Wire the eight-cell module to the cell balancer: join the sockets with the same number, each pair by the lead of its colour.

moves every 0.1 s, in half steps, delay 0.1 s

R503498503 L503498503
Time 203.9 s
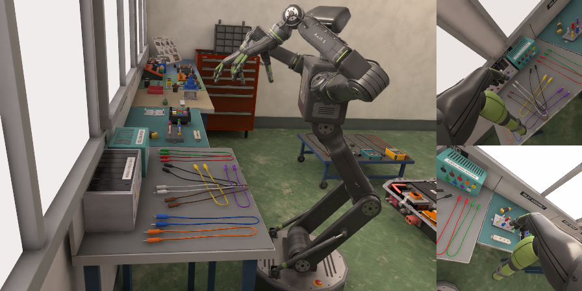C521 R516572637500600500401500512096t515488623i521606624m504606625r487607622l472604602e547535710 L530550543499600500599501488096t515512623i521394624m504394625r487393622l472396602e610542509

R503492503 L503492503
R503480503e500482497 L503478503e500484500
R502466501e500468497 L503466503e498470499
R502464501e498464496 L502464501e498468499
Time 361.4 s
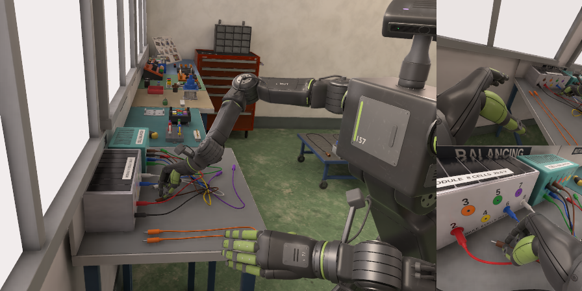C521 R462643508466589470434500575000t516536622i516558623m506543573r490540566l479539559e528563561 L522600393469553579595524521096t515512623i521394624m504394625r487393622l472396602e634600359

Rt500497501
hold
R501498498t500507500i500496500
R501504498t500507500
R502510501i500496500
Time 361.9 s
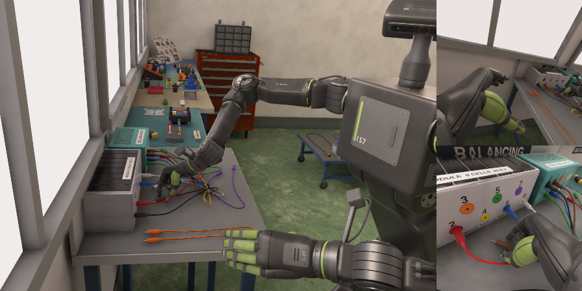C521 R462643508466589470434500575011t515528624i515566625m506543574r490540566l479539559e528564561 L523600393469553579595524521096t515512623i521394624m504394625r487393622l472396602e634600359

R502508501t500505500i500496500
R502506504500502500500i500496500
R500506503t500505500i500496500
Rt500506500i500501500
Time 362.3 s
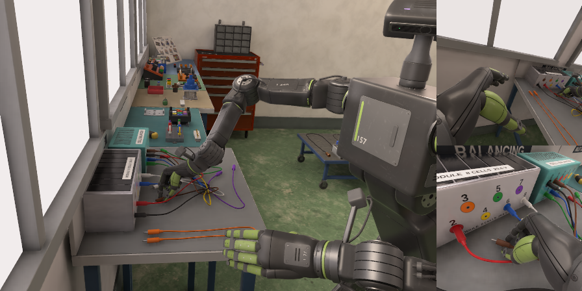C521 R463644508466589470434500575003t515534625i515561625m506543574r490540566l479539559e528564560 L523600393469553579595524521096t515512623i521394624m504394625r487393622l472396602e634600359

R500506503t500503499i500499500
Rt501509497i501492498m500500499r500500499
R499504504t502515494i503484495m500500497r500500497l501500497
R499500504t502520492i503481492
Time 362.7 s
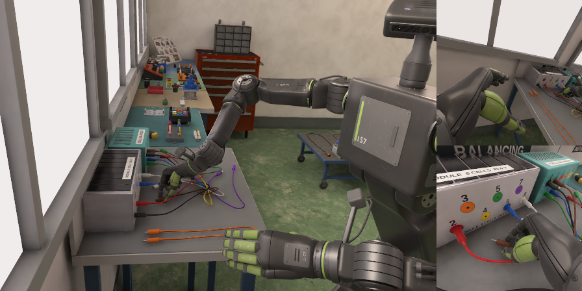C521 R463644507466589470434500576002t515535625i516560626m506543574r490540566l479539559e528564560 L523600393469553579595524521096t515512623i521394624m504394625r487393622l472396602e634600359

R503484505500504500500i503482493m500500497r500500497e498488499
R506460502500510500500m500500497r500500497l501500498
R506430490500522500500t501513496i502488496m500500497l501500498
R506418474500530500500t500508498i501492498m500500497r500500497l500500498
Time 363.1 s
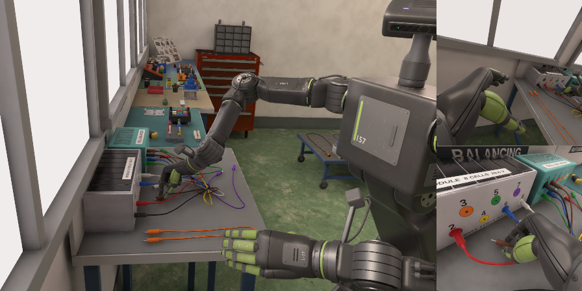C521 R463640508465589471437500578000t515537624i516558625m506544571r490540562l479539556e528562561 L522600393469553579595524521096t515512623i521394624m504394625r487393622l472396602e634600359

R502432452502536501500t501509497i502491497m500500497r500500497l500500498
R496454434502538501500t502511496i502489496m500500497l500500498
R493468423500540500500t502513496i502487495m500500497r500501498l500501498
R492472420500540500500t502509498i501492497m500500497r500501498
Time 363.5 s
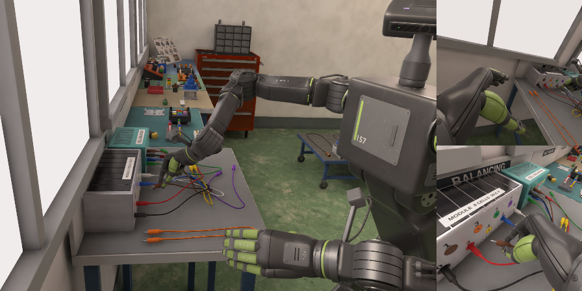C521 R462627499458589481458500591000t514536624i516559625m507544567r490540559l479539553e523558549 L523600393469553579595524521096t515512623i521394624m504394625r487393622l472396602e634600359

R493476423500538500500m500500497
R493482431500534500500m500501498r499501499l500501499
R492504457499522502500
R489522482499510502500
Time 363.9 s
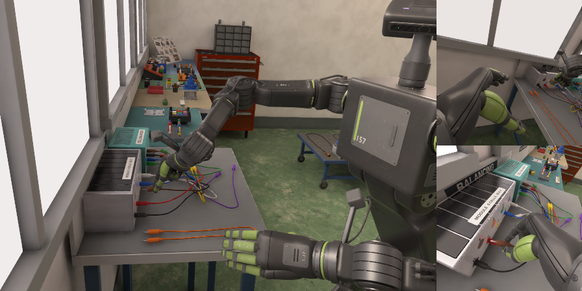C521 R460622483455589493486500599000t514537625i516559625m507544563r490541557l479540552e520560525 L523600393469553579595524521096t515512623i521394624m504394625r487393622l472396602e634600359

R492520501i501491497r500502499l500501500
hold
hold
hold
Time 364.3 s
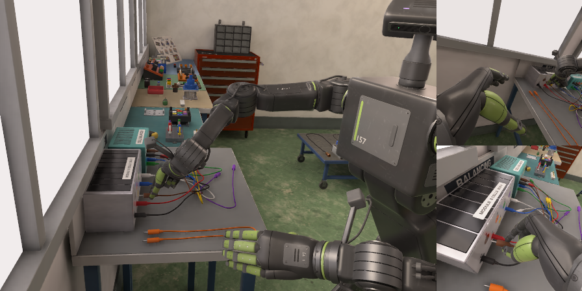C521 R458626481455589495490501600000t514537625i516559625m507545563r490543556l478542551e521563519 L523600393469553579595524521096t515512623i521394624m504394625r487393622l472396602e634600359

R493498499501510496500
R484498497502518491500
R485498495502514491500
R489498501
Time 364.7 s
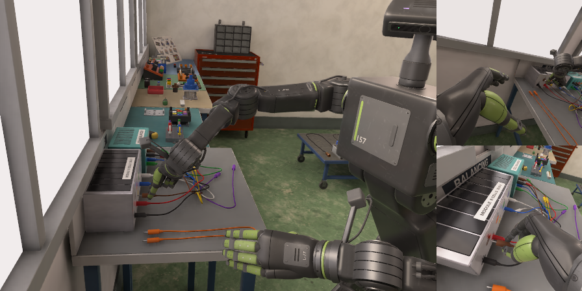C521 R457626480457590499497500600000t514537625i516559625m507545563r490543556l478542551e522564514 L523600393469553579595524521096t515512623i521394624m504394625r487393622l472396602e634600359

hold
R499496504499500502500
Rt504508497
hold
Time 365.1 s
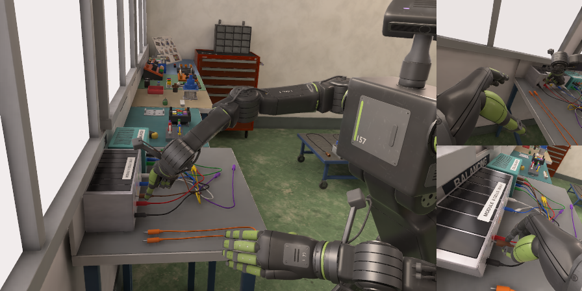C521 R455626480459591500499500600000t514537625i516559625m507545563r490543556l478542551e522564511 L523600393469553579595524521096t515512623i521394624m504394625r487393622l472396602e634600359

hold
R499498502t504510497i502490497
R497498500
R496498499t504511497i502488496
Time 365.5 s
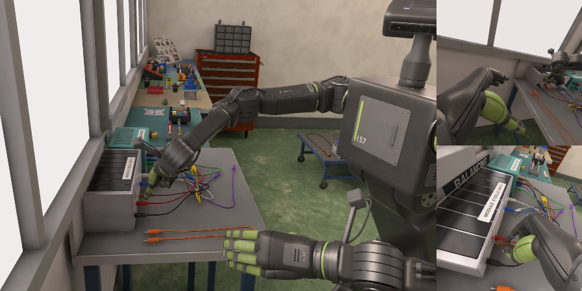C521 R455626480459591500499500600000t514537624i516559625m507545563r490543556l478542551e522564511 L523600393469553579595524521096t515512623i521394624m504394625r487393622l472396602e634600359

R493498499t504513496i502485495
R492498501t504515495i502483494
R494498500t505517494i503481493
Rt505519493i503479491
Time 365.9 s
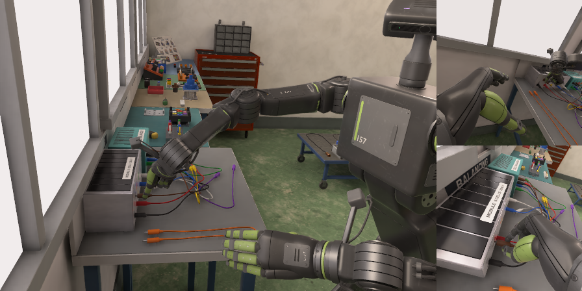C521 R454626480459591500499500600000t514538624i516559626m507545563r490543556l478542551e523565509 L523600393469553579595524521096t515512623i521394624m504394625r487393622l472396602e634600359

Rt506521492i504477490
hold
hold
Rt503510497i502488496
R503500503t500499500i499500500
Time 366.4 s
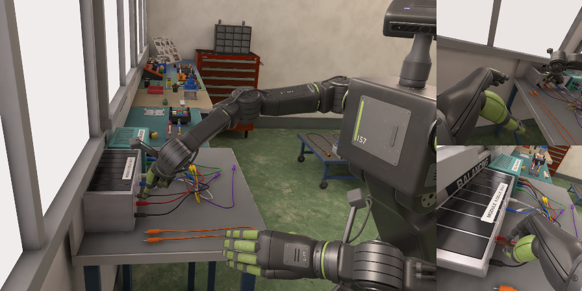C521 R454626480459591500499500600000t514538624i516559625m507545563r490543556l478542551e523565509 L523600393469553579595524521096t515512623i521394624m504394625r487393622l472396602e634600359

R509502505500494503500t500498500i500502500
R515504507500488506500t500496500i500503500
R521504510499484507500
R521504510498486506500t500498500
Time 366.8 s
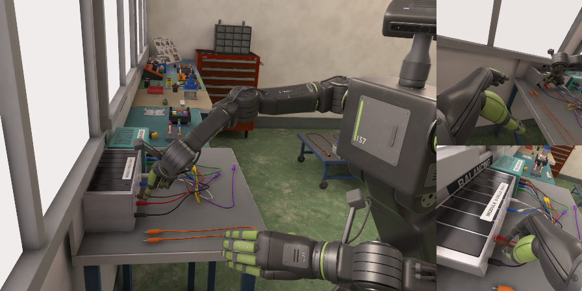C521 R455627480457590498495499600003t514536624i516562626m507545563r490543556l478542551e522564513 L522600392469553579595524521096t515512623i521394624m504394625r487393622l472396602e634600359

R513502506499492504500t500498500m500500502r500499501l500499501
Rt501498500i500499500m500501504r500500503l500500503
R502500501m500499507r500499504l501498505
Rm500499504r500497504l500499503
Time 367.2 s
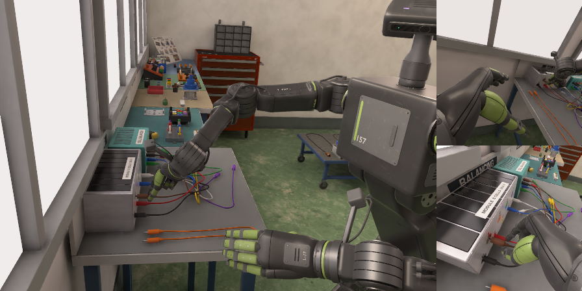C521 R457627481454589495488500599006t514533624i516563626m507545565r490542557l478541552e521563519 L523600393469553579595524521096t515512623i521394624m504394625r487393622l472396602e635600359

Rm500498505r500497504l501498504
Rm500499504r500498504
R503498505r500500502l501499503
Rm499500502r500500502
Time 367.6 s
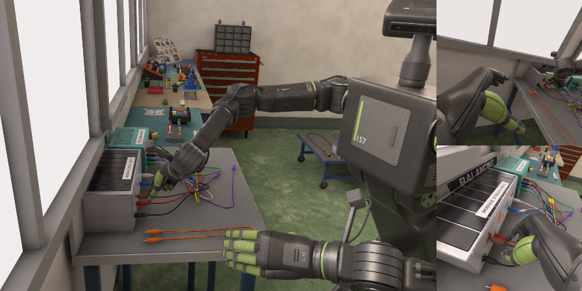C521 R457627481454589495488500599005t515532624i516562626m507543572r490539563l479539557e521563519 L523600393469553579595524521096t515512623i521394624m504394625r487393622l472396602e634600359

Rm499501502r500500502l500500502
Rl500500501
Rr500501501
hold
R503498503498498499500t500505500i500494500
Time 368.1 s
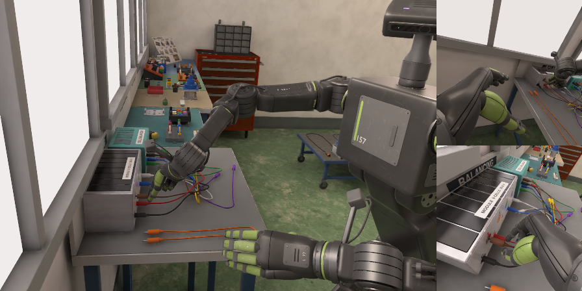C521 R457627481454589495488500599006t515532624i516562626m506544574r490540566l479539560e521563519 L523600393469553579595524521096t515512623i521394624m504394625r487393622l472396602e634600359

hold
R500500503i500494500
R500500503t501504500i501494500
Rt500504500i500499499
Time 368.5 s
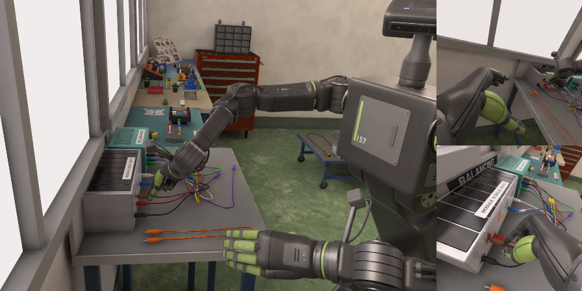C521 R457628481455589494487500599000t515536624i516557626m506544574r490540566l479539560e521563519 L523600393469553579595524521096t515512623i521394624m504394625r487393622l472396602e634600359

Rt501505498i501493497m500500499
Rt502513495i503484493m500500497r500500498l500501498
Rt503522490i505475489r500500497l501500497
R500496500t503524490i505473488m500500497l501501497
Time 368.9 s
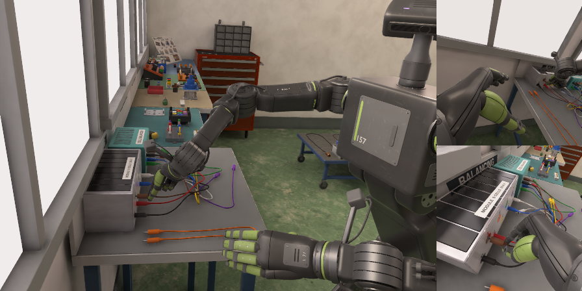C521 R457628481455589494487500599000t515538624i516555625m506544573r490540565l478539558e521563519 L523600393469553579595524521096t515512623i521394624m504394625r487393622l472396602e634600359

R497494500t503524490m500500497r500500497l501501497
R494492498t503525489i505473487m500500497r500500497
R490492497t504527487i506471485m501500497l500500498
R490494497t504527488m501500497r500500497l500500498
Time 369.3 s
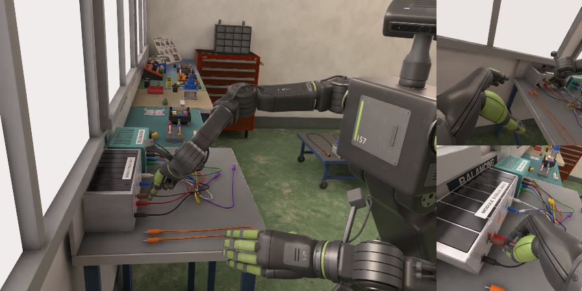C521 R457627481455589494488500599000t514539624i516554626m506544569r490540561l479540555e521563519 L523600393469553579595524521096t515512623i521394624m504394625r487393622l472396602e634600359

Rm500500497l500500498
Rm500500497r500501497l500501498
hold
Rm500500497l500501498
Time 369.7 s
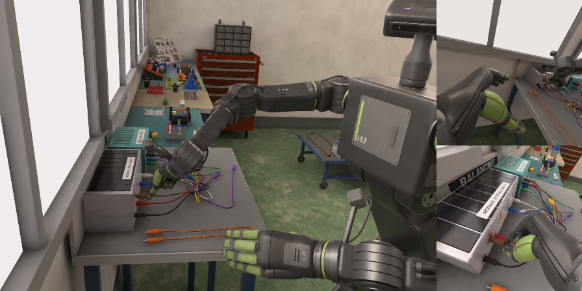C521 R457627481455589495488500599000t514539624i516555626m506544565r490541558l479541553e521563518 L523600393469553579595524521096t515512623i521394624m504394625r487393622l472396602e634600359

R494496498m500501498r499501499
R493494496
R490494497
R490496497r500502499
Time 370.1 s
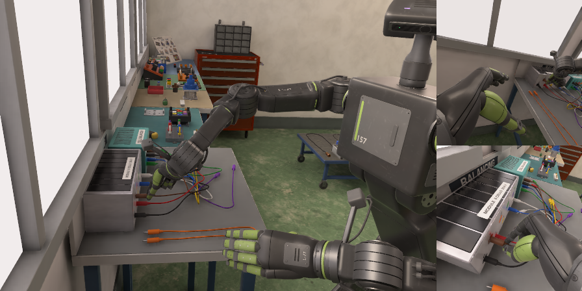C521 R456627480455589495488500599000t514539624i516555626m507545563r490542557l478541551e521563517 L523600393469553579595524521096t515512623i521394624m504394625r487393622l472396602e634600359

R490496497
R487496497
R487496497
hold
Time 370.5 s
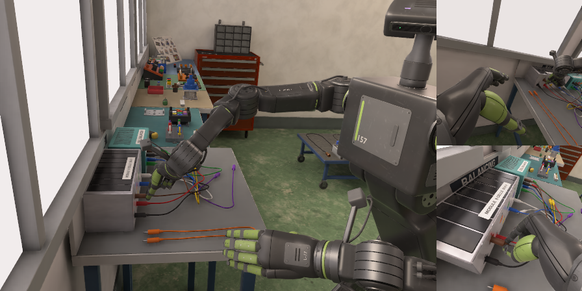C521 R456627480456589495488500599000t514539624i516555626m507545563r490543556l478541551e521564516 L523600393469553579595524521096t515512623i521394624m504394625r487393622l472396602e634600359

R487496497
hold
hold
R497496500t504524490i505473487r500500501l500500501
R506494502t503511496i503486494m500500503r500499502l500500503
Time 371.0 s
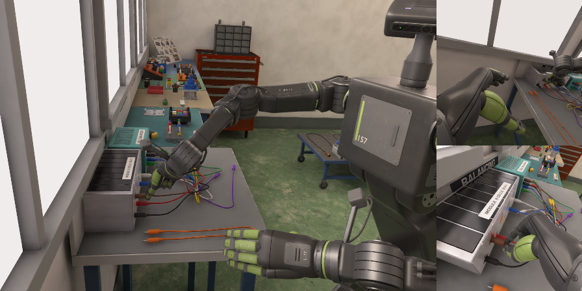C521 R456627480456589495488500599000t514540624i516555626m507545563r490543556l478541551e521564516 L523600393469553579595524521096t515512623i521394624m504394625r487393622l472396602e634600359

R510480503499504502500t501497500i500502499m500497507r500499505l501498507
R516462509500510500500t500492500i499507499m500497508r500498505l500498504
R525454532500520500500t500492500i498507499l500499503
R530466560500532500500t500494501m500500502r500500502l500500502
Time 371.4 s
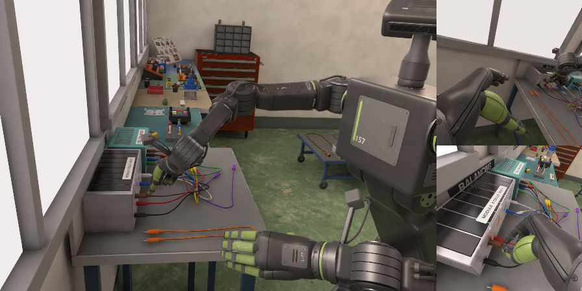C521 R458622481455589497493500600000t515535624i516558625m507542571r490541561l478540556e521561518 L522600392469553579595524521096t515512623i521394624m504394625r487393622l472396602e634600359

R526482577500538500500m500500502r500500502
R522494582500538500500r500500502
R521500584500538500500i500500501m500501502r500500502l501500501e499482536
R522500585500538500500r500500502e501468533 Le494502500
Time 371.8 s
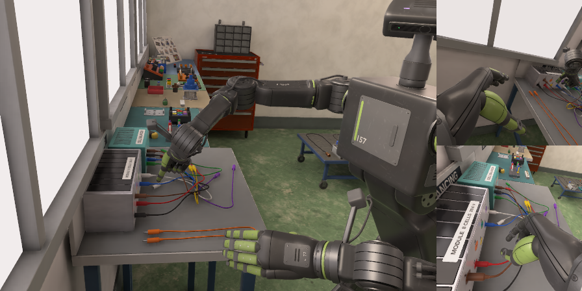C521 R463619498455589509520500598006t515531625i515563625m507542573r490541564l478540558e520559527 L523600393469553579595524521096t515512623i521394624m504394625r487393622l472396602e635600359

R522496585500538500500i500499500e503478537
R523498583501538498500r500499501l500499501e504488535
R522498585501538498500r500499501e505484534
R522498585500536500500
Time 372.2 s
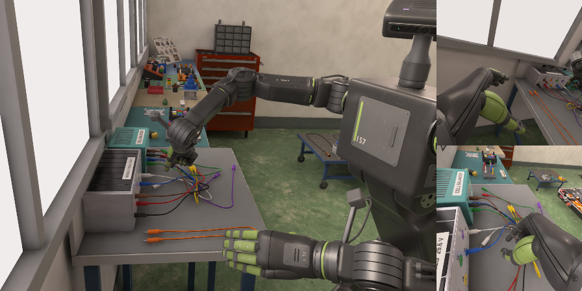C521 R468619516460589521547500588006t515531625i515562625m507543574r490541565l479539559e521554536 L523600393469553579595524521096t515512623i521394624m504394625r487393622l472396602e634600359

R521498584500536500500
R522500585498538499500
R522498585500538500500
R522498585500538500500
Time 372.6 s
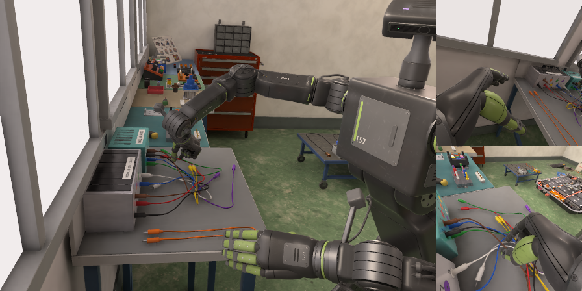C521 R473619535467589531569501572006t515531625i515562625m507543574r490540566l478539560e523553546 L523600393469553579595524521096t515512623i521394624m504394625r487393622l472396602e634600359

R521498584500538500500
R522500582499538502500
R522500582500538503500
R522504582502536501500
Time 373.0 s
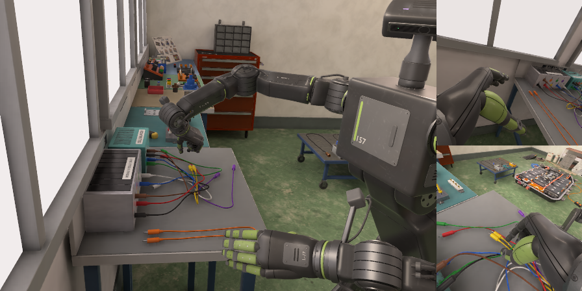C521 R477620553477589539587501550006t515531625i515562625m507543574r490540566l478539560e526555556 L523600393469553579595524521096t515512623i521394624m504394625r487393622l472396602e634600359

R518520574500532500500
R515538560500526500500
R507550535501518498500
R503552515
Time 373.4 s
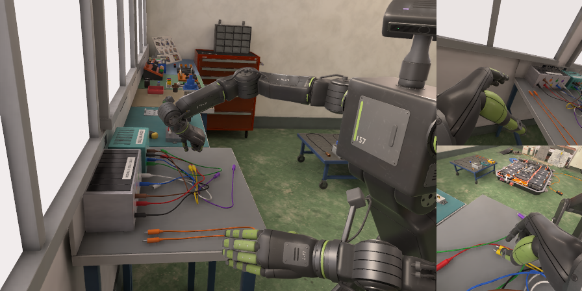C521 R481626568486589543596501529006t515531625i515562625m507543574r490540566l479539560e528558561 L523600393469553579595524521096t515512623i521394624m504394625r487393622l472396602e634600359

R502548504498502499500
R503538503500502500500
R503520500
R503504500500500500500
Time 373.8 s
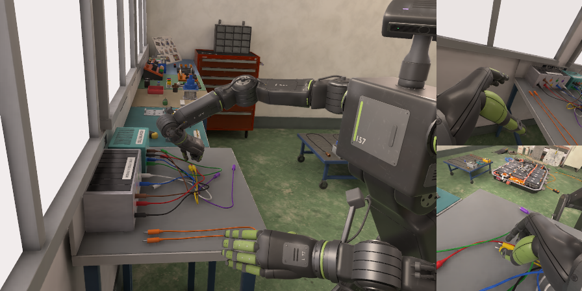C521 R481636569488589544597500526006t515531625i515562625m507543574r490540566l479539560e527564558 L522600393469553579595524521096t515512623i521394624m504394625r487393622l472396602e634600359

hold
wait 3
R501498498
R501496496
hold
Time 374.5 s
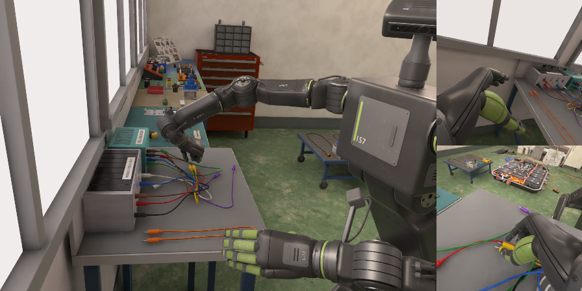C521 R481636569488589544597500526006t515531625i515562625m507543574r490540566l479539560e527565558 L523600393469553579595524521096t515512623i521394624m504394625r487393622l472396602e634600359

hold
hold
R495508515
R489518528
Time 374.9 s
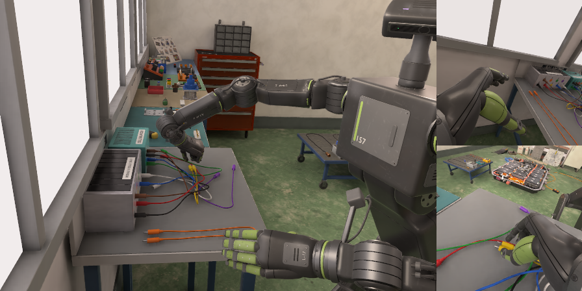C521 R480636568488589544596500526006t515531625i515562625m507543574r490540566l479539560e527565557 L523600393469553579595524521096t515512623i521394624m504394625r487393622l472396602e634600359

R487528534
R487532528
R492526512
R498516493
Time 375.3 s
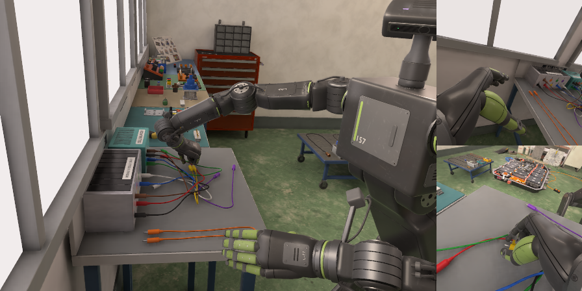C521 R477642575489589544597499526006t515531625i515562625m507543574r490540566l479539560e526570553 L522600393469553579595524521096t515512623i521394624m504394625r487393622l472396602e634600359

R502506489
R504500495
hold
hold
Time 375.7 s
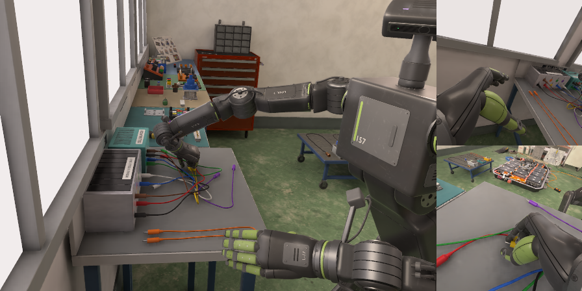C521 R477644574488589544597500526006t515531625i515562625m507543574r490540566l479539560e525573550 L523600393469553579595524521096t515512623i521394624m504394625r487393622l472396602e634600359

hold
R500496497t500506499i501496500
R498496496t500506500
Ri501496500
